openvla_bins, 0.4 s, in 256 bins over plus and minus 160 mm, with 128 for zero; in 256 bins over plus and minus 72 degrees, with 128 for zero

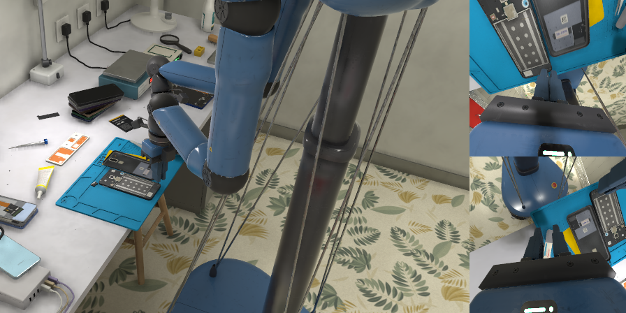R -202 -45 1612, 10 98 19, -49 22 -85, 22. L -213 53 1483, -13 80 59, 72 -33 61, 7. Base. Camera 989, 13 -80 -59

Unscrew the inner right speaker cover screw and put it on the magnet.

128 128 128 128 128 128 59 128 128 128 136 78 92 0 128 128 128
